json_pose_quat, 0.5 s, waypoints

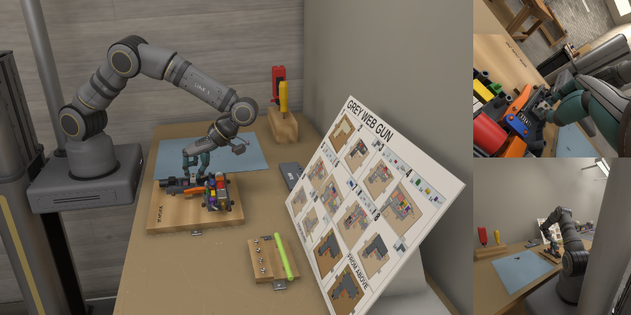R 355 -178 53, -20 12 -97, -98 -2 20, 3, tips 13 28 104, 13 50 106, 5 38 52. Base. Camera 399 -1132 535, 7 90 -42, 99 -10 -6
{"arm": {"position": [0.355, -0.178, 0.053], "rotation": [0.029, 0.704, -0.701, -0.114], "gripper": 0.003, "thumb": [0.013, 0.028, 0.104], "index": [0.013, 0.050, 0.106], "middle": [0.005, 0.038, 0.052]}, "base": [0.000, 0.000, 0.000]}

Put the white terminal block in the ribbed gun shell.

{"arm": {"position": [0.357, -0.179, 0.047], "rotation": [0.029, 0.704, -0.700, -0.114], "gripper": 0.000, "thumb": [0.013, 0.037, 0.102], "index": [0.014, 0.042, 0.102]}, "base": [0.001, 0.001, 0.000]}
